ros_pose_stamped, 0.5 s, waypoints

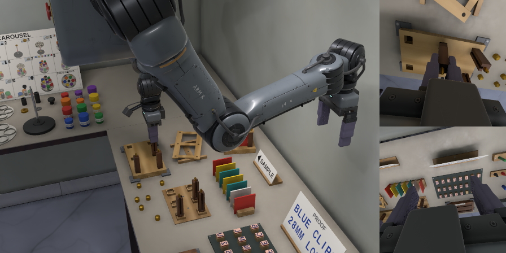R 546 -97 368, 0 0 -100, 0 -100 0, 94. L 173 429 95, 0 0 -100, 0 -100 0, 17. Base. Camera -82 -958 1035, 23 81 -54, 96 -29 -3
right_pose: {position: {x: 0.5463, y: -0.0971, z: 0.3682}, orientation: {x: -1.000, y: 0.000, z: 0.000, w: 0.000}}
right_gripper: {position: 0.0940}
left_pose: {position: {x: 0.1727, y: 0.4289, z: 0.0952}, orientation: {x: 1.000, y: 0.000, z: 0.000, w: 0.000}}
left_gripper: {position: 0.0171}
base: {forward: 0.0000, left: 0.0000, turn_left: 0.000}

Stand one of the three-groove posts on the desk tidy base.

right_pose: {position: {x: 0.5462, y: -0.0968, z: 0.3683}, orientation: {x: -1.000, y: 0.000, z: 0.000, w: 0.000}}
left_pose: {position: {x: 0.1726, y: 0.4295, z: 0.0855}, orientation: {x: 1.000, y: 0.000, z: 0.000, w: 0.000}}
left_gripper: {position: 0.0082}
base: {forward: -0.0001, left: -0.0001, turn_left: 0.000}
